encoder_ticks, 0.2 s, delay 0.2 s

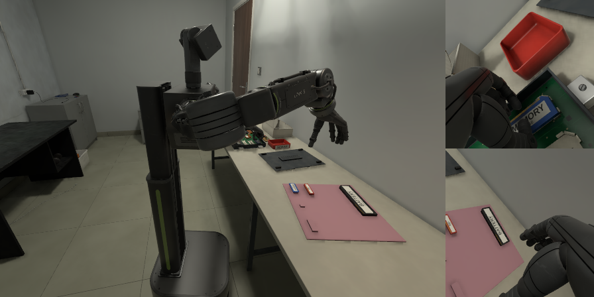R joints 133 70 -116 113 98 -63 18, 491 -264 340, 0 0 -100, 90 44 0, 81, tips 13 -10 103, 18 89 104, 3 90 105, -11 90 102, -24 88 86. L joints 83 95 -118 103 44 -25 55, 412 519 30, 2 1 -100, -97 -25 -2, 7, tips 14 -25 90, 15 -53 92, 5 -36 62, -8 -33 55, -18 -33 50. Torso joints 725. Base. Camera 201 -850 572, -3 91 -41, 100 4 1
3567,2839,727,3337,3167,1336,2250,81,13,-10,103,18,89,104,3,90,105,-11,90,102,-24,88,86,2994,3125,707,3215,2548,1763,2674,7,14,-25,90,15,-53,92,5,-36,62,-8,-33,55,-18,-33,50,725,0,0,2048

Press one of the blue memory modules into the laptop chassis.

3567,2839,727,3337,3167,1336,2250,81,13,-10,103,18,89,104,3,90,105,-11,90,102,-24,88,86,2983,3111,705,3201,2559,1765,2673,7,14,-27,90,15,-52,92,5,-36,63,-9,-33,55,-17,-33,51,725,0,0,2048
